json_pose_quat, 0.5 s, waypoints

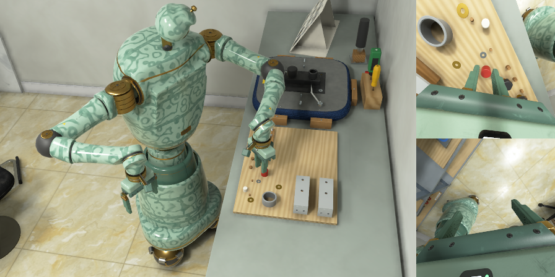R 359 -408 109, -1 0 -100, 0 -100 0, 110. L 552 17 72, 0 0 -100, -97 25 0, 28. Base. Camera 1353 -1008 1367, -55 52 -66, 72 69 -6
{"right": {"position": [0.359, -0.408, 0.109], "rotation": [0.000, 1.000, 0.001, -0.005], "gripper": 0.110}, "left": {"position": [0.552, 0.017, 0.072], "rotation": [0.000, -0.611, 0.792, 0.001], "gripper": 0.028}, "base": [0.000, 0.000, 0.000]}

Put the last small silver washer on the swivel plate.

{"right": {"position": [0.358, -0.408, 0.110]}, "left": {"position": [0.557, -0.004, 0.060], "rotation": [0.001, -0.590, 0.807, -0.002]}}
